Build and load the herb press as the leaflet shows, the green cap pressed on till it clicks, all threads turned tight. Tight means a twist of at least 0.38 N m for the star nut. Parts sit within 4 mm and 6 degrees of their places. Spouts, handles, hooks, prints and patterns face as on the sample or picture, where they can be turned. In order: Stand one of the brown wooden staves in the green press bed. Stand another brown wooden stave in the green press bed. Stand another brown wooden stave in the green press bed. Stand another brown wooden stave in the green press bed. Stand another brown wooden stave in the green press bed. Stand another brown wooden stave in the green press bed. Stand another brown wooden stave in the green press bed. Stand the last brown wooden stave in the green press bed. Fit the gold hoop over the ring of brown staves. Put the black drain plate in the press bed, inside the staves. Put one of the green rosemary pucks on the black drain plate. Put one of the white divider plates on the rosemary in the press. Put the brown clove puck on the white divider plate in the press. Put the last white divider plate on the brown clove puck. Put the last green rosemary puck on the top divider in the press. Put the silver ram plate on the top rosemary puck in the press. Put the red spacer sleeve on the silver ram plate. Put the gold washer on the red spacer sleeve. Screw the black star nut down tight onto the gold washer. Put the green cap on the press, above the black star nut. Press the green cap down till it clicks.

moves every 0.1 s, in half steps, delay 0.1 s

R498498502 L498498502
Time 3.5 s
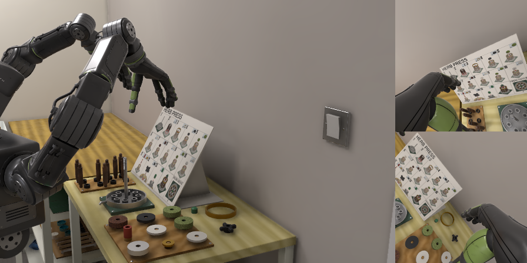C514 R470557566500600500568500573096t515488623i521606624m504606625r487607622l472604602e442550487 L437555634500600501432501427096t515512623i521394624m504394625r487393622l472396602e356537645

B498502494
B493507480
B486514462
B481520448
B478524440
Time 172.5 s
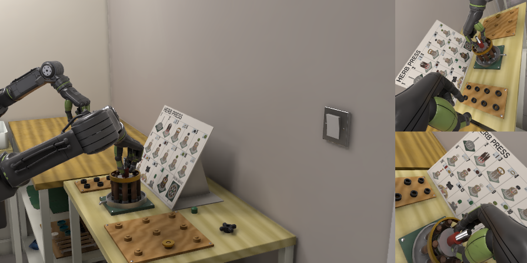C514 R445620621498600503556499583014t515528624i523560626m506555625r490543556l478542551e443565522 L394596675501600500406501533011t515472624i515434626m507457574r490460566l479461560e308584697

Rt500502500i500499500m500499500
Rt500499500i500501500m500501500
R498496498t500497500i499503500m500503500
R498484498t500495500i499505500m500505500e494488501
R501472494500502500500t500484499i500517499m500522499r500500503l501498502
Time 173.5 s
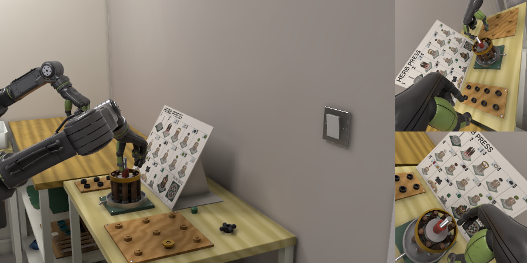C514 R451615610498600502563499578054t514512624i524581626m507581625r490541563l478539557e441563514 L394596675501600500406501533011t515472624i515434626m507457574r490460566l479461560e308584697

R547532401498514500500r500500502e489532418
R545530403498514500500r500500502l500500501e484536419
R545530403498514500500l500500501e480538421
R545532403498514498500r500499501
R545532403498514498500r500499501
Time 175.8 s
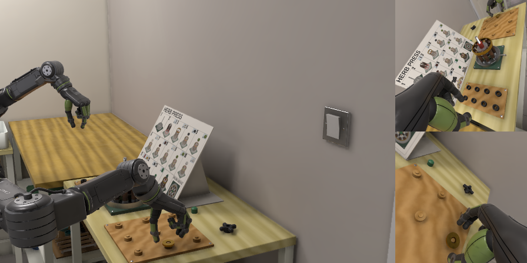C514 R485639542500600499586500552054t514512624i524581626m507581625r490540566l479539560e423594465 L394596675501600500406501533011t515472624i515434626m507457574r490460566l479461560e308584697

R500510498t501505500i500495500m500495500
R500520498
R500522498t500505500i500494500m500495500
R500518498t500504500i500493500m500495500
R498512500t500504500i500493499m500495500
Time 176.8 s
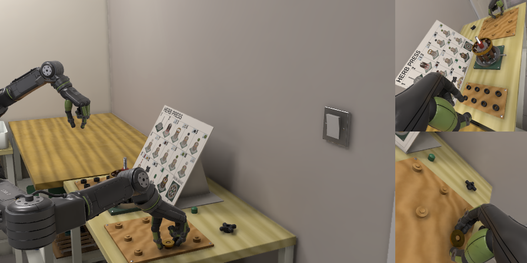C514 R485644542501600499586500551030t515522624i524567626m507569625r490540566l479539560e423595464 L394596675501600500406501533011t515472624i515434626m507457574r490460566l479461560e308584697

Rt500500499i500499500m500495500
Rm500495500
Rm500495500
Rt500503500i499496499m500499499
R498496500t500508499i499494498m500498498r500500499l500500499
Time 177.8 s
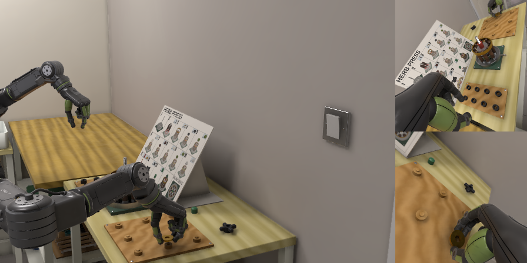C514 R484640544501600499585500552024t515524624i524564625m506562624r490540563l479539557e424594465 L394596674501600500406501533011t515472624i515434626m507457574r490460566l479461560e308584697

R459454579500488500500
R456458587500488500500r500500497l500500498e534454545
R456458587500486500500
R457456585500486500500
R455458583500488500500t500509498r500501498l500501498
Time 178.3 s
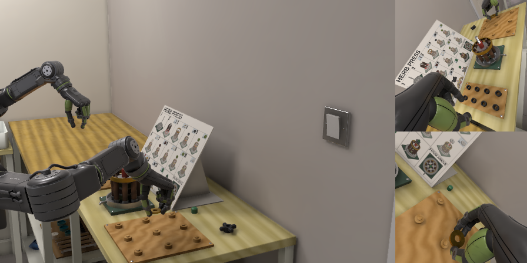C514 R474629564501600499579500561024t515524624i524564626m506562625r490540559l479540553e432584476 L394596675501600500406500533011t515472624i515434626m507457574r490460566l479461560e308584697

R455458585502488500500
R457458585502488500500e524452566
R457458583500488500500t501509499r499501499l500501499e519450569
R457456583500486500500e515454573
R457458583500486500500e511458574
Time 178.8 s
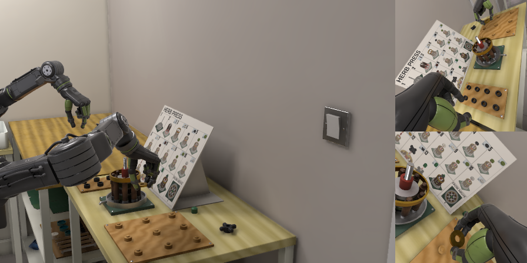C514 R462618587501600498571500570024t514524624i524564626m506562625r490541557l479541551e439572493 L394596675501600500406501533011t515472624i515434626m507457574r490460566l479461560e308584697

R457456583502488500500r500502500
R457456583502488500500
R457460581500488500500
R460468577500488500500
R465480568502488498500
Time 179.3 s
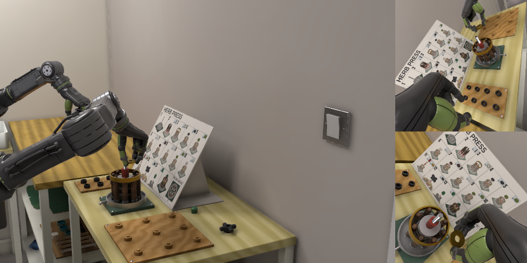C514 R450607610501600498562501578024t514524624i524564626m506562625r490543556l478542551e441562514 L394596675501600500406501533011t515472624i515434626m507457574r490460566l479461560e308584697

R476496543502490498500e497490540
R487508521502492500500
R496508503
hold
hold
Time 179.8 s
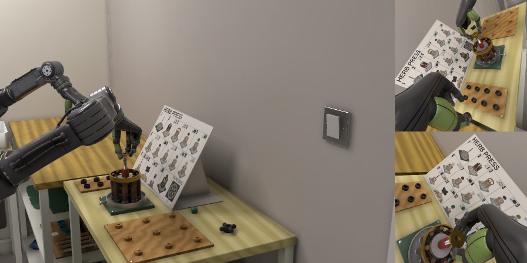C514 R445607621501600499556500583024t514524624i524564626m506562625r490543556l478542551e440560524 L394596675501600500406501533011t515472624i515434626m507457574r490460566l479461560e308584697

hold
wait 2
R501500496
R501500494
hold
hold
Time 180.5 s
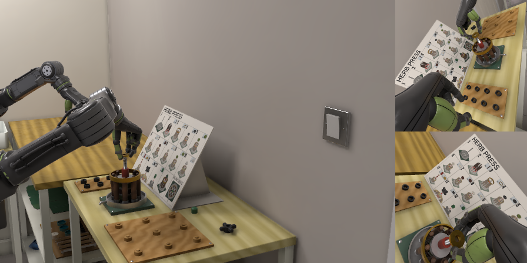C514 R445607621501600499556500583024t514524624i524564626m506562625r490543556l478542551e441560524 L394596675501600500406501533011t515472624i515434626m507457574r490460566l479461560e308584697

hold
R500498498
R502500498500500502500
R502502498499500506500
R500502498501500506500
R500502498501500504500
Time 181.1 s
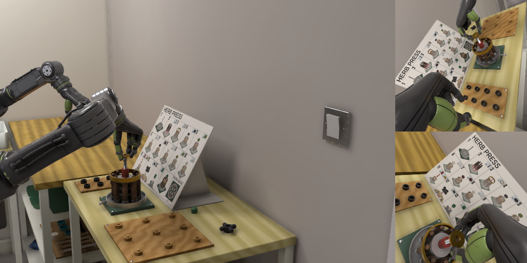C514 R445608621499600498556502583024t514524624i524564626m506562625r490543556l478542551e441561524 L394596675501600500406501533011t515472624i515434626m507457574r490460566l479461560e308584697

R500504498501500504500
R500508498m500498500r500500499
R500514498
R500526498
R498534498
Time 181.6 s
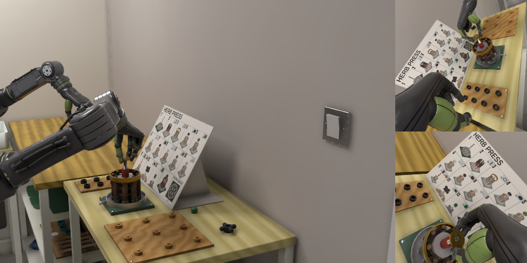C514 R445611621496600499556503583024t514524624i524564626m507563625r490543556l478542550e442562524 L394596675501600500406501533011t515472624i515434626m507457574r490460566l479461560e308584697

R499534496
R499526496
R500512498
R498502498
hold
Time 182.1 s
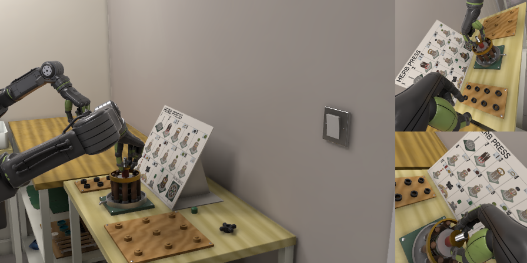C514 R445618621496600499556502583024t514524624i524564626m507563626r490543556l478542550e443565524 L394596675501600500406501533011t515472624i515434626m507457574r490460566l479461560e308584697

hold
R500498498t502507498i499495498
R500498498500502500500t501502500i500498500m500499500
R500498498500500500500t500499500i500501500m500501500
R498496498t499497500i500503500m500504500
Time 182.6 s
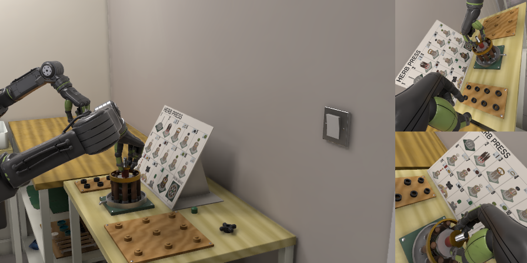C514 R445618621496600499557503582026t515523624i524564626m507563626r490543556l478542550e443565524 L394596675501600500406501533011t515472624i515434626m507457574r490460566l479461560e308584697

R499486496500500500500t499495500i500505500m500506500
R503476494500504500500t500492500i500512500m500512500r500498504l501498502
R522480483500514500500t500497500i500509500m500509500r500499504l500498505
R547496466500526500500t501501500i499505500r500498507l500499504e497494479
R569512453500534500500i499500500l500499506e498500471
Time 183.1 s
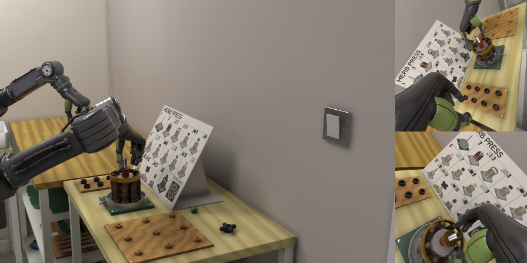C514 R449615619497600499562503579044t514516625i524576626m507574626r490541559l478540554e443564523 L394596675501600500406501533011t515472624i515434626m507457574r490460566l479461560e308584697

R582522446500538498500r500500504
R586526443498538498500i500499499r500500502l501499504
R584526442498538498500r500500502
R584526442498540498500l500500501
R584528442498540500500r500500501
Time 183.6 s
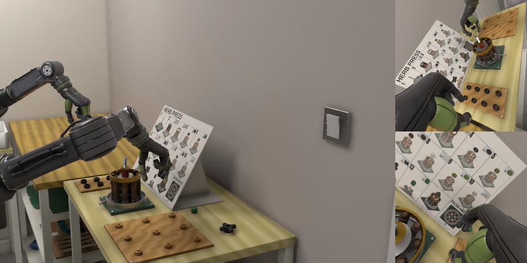C514 R471621605497600500585502553041t515519625i523574625m507575626r490540565l479539559e443567515 L394596675501600500406501533011t515472624i515434626m507457574r490460566l479461560e308584697

R584526442498538500500e505512493
R584526444498538498500e505510495
R584526442499538496500e504510499
R584526442498540498500e506516503
R584524442498540498500e509520509
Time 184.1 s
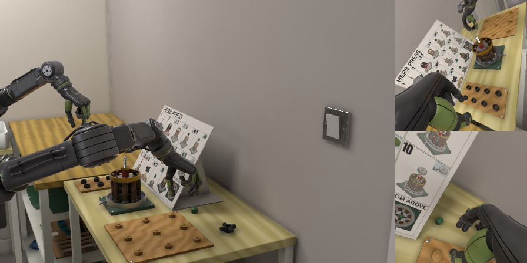C514 R494628591498600500598502519041t515519625i523575625m507575626r490541566l478539560e445570513 L394596675501600500406501533011t515472624i515434626m507457574r490460566l479461560e308584697

R584526444498538498500e510520515
R586528445498538498500
R584528444498538498500
R575524447499536496500
R567524452499532496500
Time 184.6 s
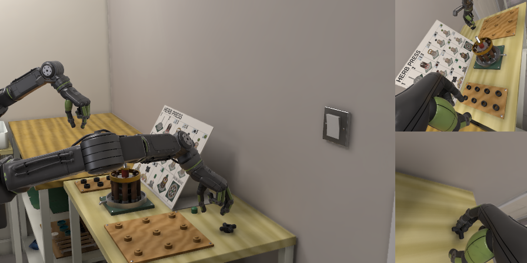C514 R517636576499600500598501483041t515519625i523575625m507575626r490541566l478539560e447576517 L394596675501600500406501533011t515472624i515434626m507457574r490460566l479461560e308584697

R545520468498524498500
R523514481500516498500
R509504493
hold
R498498500
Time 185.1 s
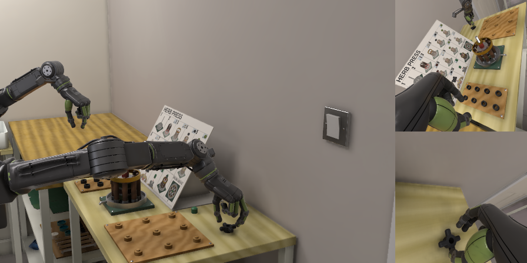C514 R526640570500600500594500467041t515519625i523575625m507575626r490541566l478539560e449581523 L394596675501600500406501533011t515472624i515434626m507457574r490460566l479461560e308584697

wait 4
R498498500
hold
hold
hold
Rt500499500i500502501m500499499
Rt500493501i499509502m499490495
Rt500482501i496520501m498477480
Rt500474499i493524498m499472461
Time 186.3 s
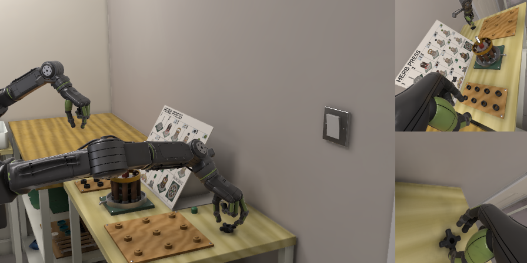C514 R526640571500600500594500467045t515515625i523581627m506568622r490541566l478539560e449581523 L394596675501600500406501533011t515472624i515434626m507457574r490460566l479461560e308584697

Rt500477498i494521497m501481457
Rt500486497i495512497m501493473
Ri498505499m501499489
Rm500500496
hold
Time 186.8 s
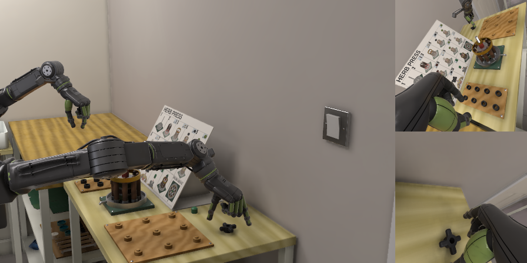C514 R526640571500600500594500467071t515489623i515606624m506544576r490541566l478539560e449581523 L394596675501600500406501533011t515472624i515434626m507457574r490460566l479461560e308584697

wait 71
R498500500t500514502i500492501
R496504499t500518502i500488501
R496512501t500516501i500488500
R496516501t500506500
R496518501i500497500
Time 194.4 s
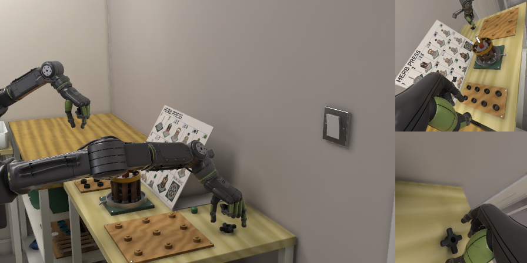C514 R526642571500600500594500467048t515504625i515591626m506544574r490541566l478539560e449582523 L394596675501600500406501533011t515472624i515434626m507457574r490460566l479461560e308584697

R498518500t500508500i500496501
R498514500t500503500i500495500
R498508500t500503500
Rt500507500i500492500m500500497r500500498l501501498
Rt500499500i499500500m500499500r500500501l501500500
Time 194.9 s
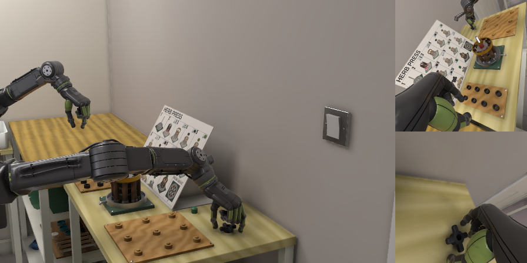C514 R526646572500600500594500467040t515510625i515585626m506544574r490541566l478539560e450584523 L394596675501600500406501533011t515472624i515434626m507457574r490460566l479461560e308584697

hold
Rm500500502l500500501
Rt500503500i500496500
Ri500496500
Rt500505500i500496500
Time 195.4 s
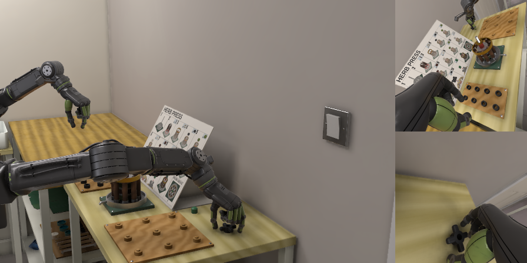C514 R526646572500600500594500467037t515511625i515582626m506544574r490541566l479539560e450584523 L394596675501600500406501533011t515472624i515434626m507457574r490460566l479461560e308584697

Rt500504500i500495500
Rt500503500i500495500
Rt500503500i500495500
Rt500504500i500494500
Rt500504500i500494500
Rt500504500i500494500
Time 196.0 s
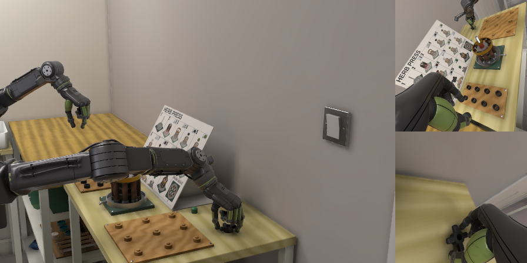C514 R526646572500600500594500467027t515517625i515575626m506544574r490541566l479539560e450584523 L394596675501600500406501533011t515472624i515434626m507457574r490460566l479461560e308584697

Rt500505500i500494500
Rt500505500i500493500
Rt500505500i500493500
Rt500505500i500493500
Rt500505500
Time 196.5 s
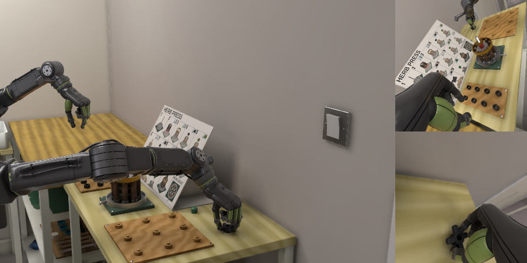C514 R526646572500600500594500467015t515524625i515565626m506544574r490541566l479539560e450584523 L394596675501600500406501533011t515472624i515434626m507457574r490460566l479461560e308584697

Rt500503499i501495498
Rt500507498i501491497m500500498r500500498l500500498
Rt501510497i502489496m500500497r500500497
Rt501511497i501491497m500500497l501500497
Rt501509498i501492498m500500497r500500497
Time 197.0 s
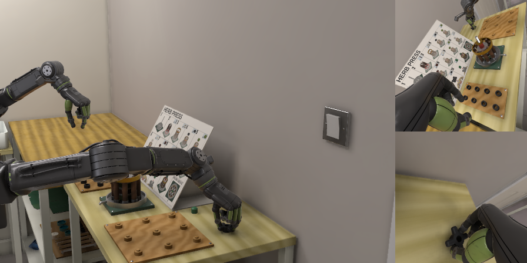C514 R526646572500600500594500467012t515525624i515561625m506544573r490541565l479539558e450584523 L394596675501600500406501533011t515472624i515434626m507457574r490460566l479461560e308584697

Ri501493498m500500497r500500497l501501497
Rm500500497
R498496498i501492498m500500497r500500497l500500498
R498484498m500500497l500500498
R498470500500498500500m500500497r500500497l500500498
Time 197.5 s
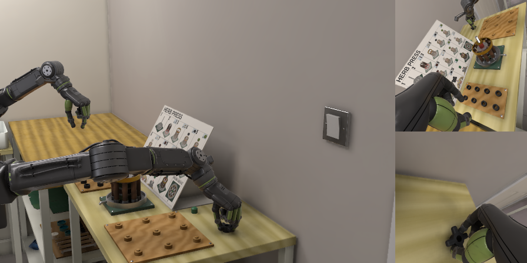C514 R526646572500600500594500467012t515526624i515562625m506544569r490540561l479540554e450584523 L394596675501600500406501533011t515472624i515434626m507457574r490460566l479461560e308584697

R489456507500486500500
R476446513500474500500m500500497r499501498l500501499
R456446525500468500500
R437454538500464502500
R427458547500462502500r500502499
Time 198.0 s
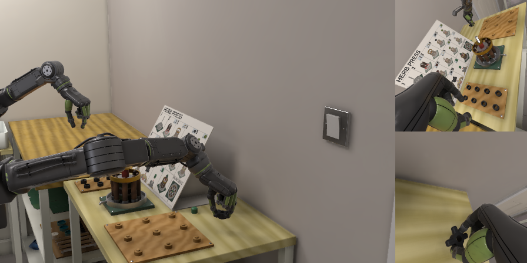C514 R521635574500600499598499483012t515526624i515562626m506544564r490541557l479541552e448578518 L394596675501600500406501533011t515472624i515434626m507457574r490460566l479461560e308584697

R425460549502462500500t501511498i501490497l500501499e487472476
R423462548502460500500t502512497i502489496m500501499e487474478
R421464546500460502500t502514497i502487496e488478484
R421462546500462502500t502512497i502489496r500500499
R423462546500462500500t501510498i501491498
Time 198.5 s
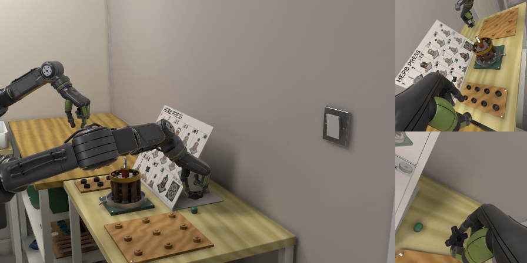C514 R501625587500600499598500519012t515526624i515561625m506545563r490543557l478542551e445571511 L394596675501600500406501533011t515472624i515434626m507457574r490460566l479461560e308584697

R423464546502462500500t501508498i501492498
R423462546502462502500
R424462544500462502500
R423464546500462500500
R423464546500462500500
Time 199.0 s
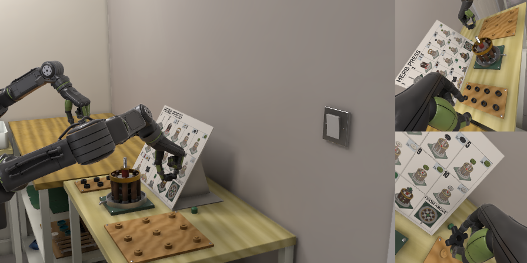C514 R480616599501600499585500552013t516526624i515562626m506545563r490543556l478542551e443567511 L394596675501600500406501533011t515472624i515434626m507457574r490460566l479461560e308584697

R423462546500462500500m500500501e494480517
R424462544502462500500r500500501e493480519
R424462544502462500500
R426464545500462500500
R428468543500462502500
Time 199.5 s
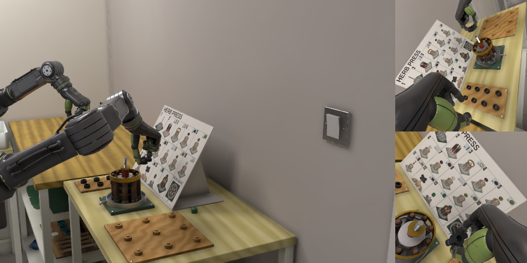C514 R459607612502600499562500579013t516526624i515562626m506545564r490543557l478542551e441563515 L394596675501600500406501533011t515472624i515434626m507457574r490460566l479461560e308584697

R437480536500466502500
R450492528502470500500
R470506516502476500500
R487512506500486500500
R496508499500494500500
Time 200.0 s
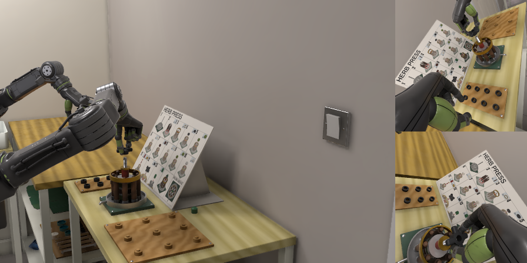C514 R444603621502600499535501594013t516526624i515562626m506545564r490543557l478542551e442563522 L394596675501600500406501533011t515472624i515434626m507457574r490460566l479461560e308584697

hold
hold
hold
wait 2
R503498496
hold
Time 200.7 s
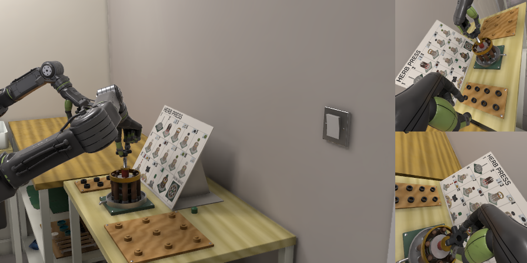C514 R444605621502600499533501594013t516526624i515562626m506545564r490543557l478542551e442564522 L394596675501600500406501533011t515472624i515434626m507457574r490460566l479461560e308584697

hold
hold
R499500496502500500500
R501502496504500501500
R503506496504500501500
R503510496504500501500
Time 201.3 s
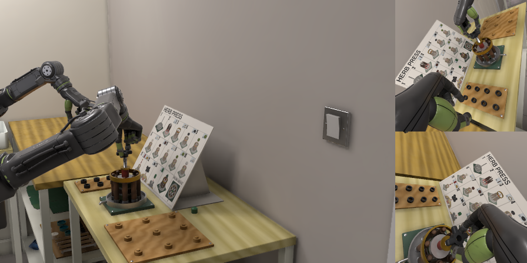C514 R444605621501600500533499594013t516526624i515562626m506545564r490543557l478542551e443564521 L394596675501600500406501533011t515472624i515434626m507457574r490460566l479461560e308584697

R500512498
R498512498
R498514498e500498500
R498514498
R499514496
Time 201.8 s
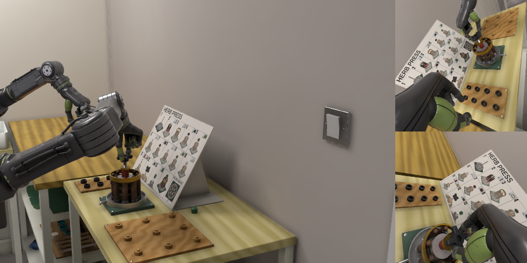C514 R445609621501600501533498594013t516526624i515562626m506545564r490543557l478542551e443566520 L394596675501600500406501533011t515472624i515434626m507457574r490460566l479461560e308584697

R499514496t500508498
R500512498
R500510498500504500500
R499506496500530500500t500509498i501490497
R499502496498558500500t501510498i502489497r500500499
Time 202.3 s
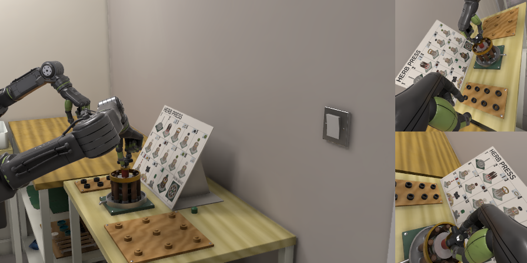C514 R445613621501600502536498593012t515526624i515562626m506545564r490543557l478542551e444566521 L394596675501600500406501533011t515472624i515434626m507457574r490460566l479461560e308584697

R499502496498574500500t501512498i502487496m500500499
R501502496500576500500t502513497i502485495
R501502494500576500500t503515496i503483494e469456554
R501502494498572500500t503517496i503482494r499501500
R501500496498548500500
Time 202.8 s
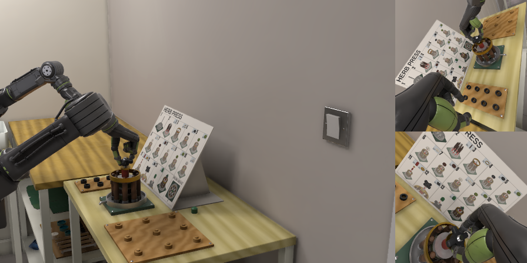C514 R445613621502600501586497551011t514527624i516561625m506545563r490542556l478542551e438556530 L394596675501600500406501533011t515472624i515434626m507457574r490460566l479461560e308584697

Rt503517496
hold
hold
Rt503513497i502488496
R504502499t501504499i501496499
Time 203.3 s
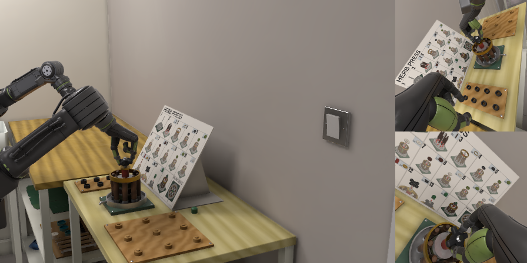C514 R445613621503600500592497539012t514526624i516561625m506545563r489543556l478542551e435553535 L394596675501600500406501533011t515472624i515434626m507457574r490460566l479461560e308584697

R512500502t500499500i500501500
R518500502500500502500t499497500i499504500
R526500505t499498500i499506500
R529500506500500502500t500489499i499518500m500499505r500498503l501498502
R529500506t500480498i499528500m500499504r500499503l501497503
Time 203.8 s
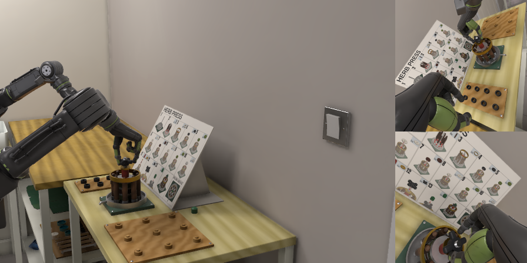C514 R448612622501600500592499539028t515513625i515565625m506545563r489543556l478542551e436554535 L394596675501600500406501533011t515472624i515434626m507457574r490460566l479461560e308584697

R528502506498500502500t501473496i500532500m500498507r500498506l501498505
R518500502t500474494i501524498m500499507r500499504l500499504
R508498501i501515498m500500506r500500502
R499496508502498498500t499500500m500501504r500500502l500500502
R494496515502494498500t500507504
